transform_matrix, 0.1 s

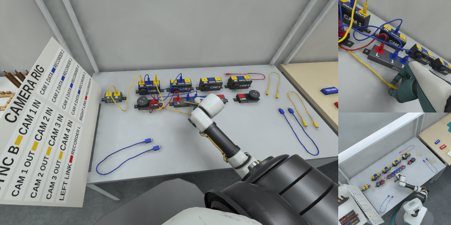R 415 -388 797, 4 6 -100, 82 -57 0, 1, tips 15 35 125, 16 57 126, 7 45 66, -10 41 59, -21 40 54. Base. Head -29 50. Camera 87 -41 1403, 52 -31 -80, -48 -88 3
matrix: 0.567 0.823 0.042 0.415 0.820 -0.569 0.065 -0.388 0.077 -0.002 -0.997 0.797; gripper: 0.001; thumb: 0.015 0.035 0.125; index: 0.016 0.057 0.126; middle: 0.007 0.045 0.066; ring: -0.010 0.041 0.059; little: -0.021 0.040 0.054
base: 0.000 0.000 0.000
head: -0.499 0.867

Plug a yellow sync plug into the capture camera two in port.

matrix: 0.408 0.912 0.033 0.412 0.909 -0.409 0.081 -0.389 0.087 -0.003 -0.996 0.798; gripper: 0.000; thumb: 0.015 0.041 0.123; index: 0.017 0.051 0.124; ring: -0.010 0.042 0.059; little: -0.021 0.040 0.055
